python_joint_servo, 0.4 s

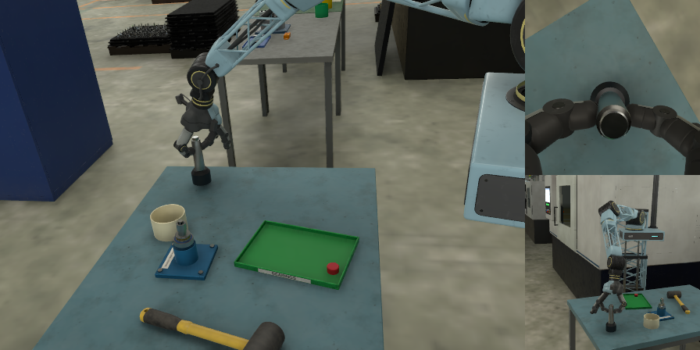R joints 37 78 36 62 119 -34 -56, 946 -327 968, 33 -12 -93, -34 -94 0, 22, tips 0 -24 158, 30 99 175, 0 21 160, -30 97 176. Torso joints 779. Camera 170 774 1591, 40 -78 -48, -91 -41 -9
arm.servo_j([0.654, 1.367, 0.620, 1.087, 2.079, -0.592, -0.979])
arm.gripper.move(0.022)
arm.move_thumb(0.000, -0.024, 0.158)
arm.move_index(0.030, 0.099, 0.175)
arm.move_middle(0.000, 0.021, 0.160)
arm.move_ring(-0.030, 0.097, 0.176)
torso.move(0.779)

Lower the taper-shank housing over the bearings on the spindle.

arm.servo_j([0.660, 1.345, 0.624, 1.110, 2.080, -0.596, -0.972])
arm.gripper.move(0.007)
arm.move_thumb(0.000, -0.010, 0.150)
arm.move_middle(0.000, -0.002, 0.147)
arm.move_ring(-0.030, 0.096, 0.176)
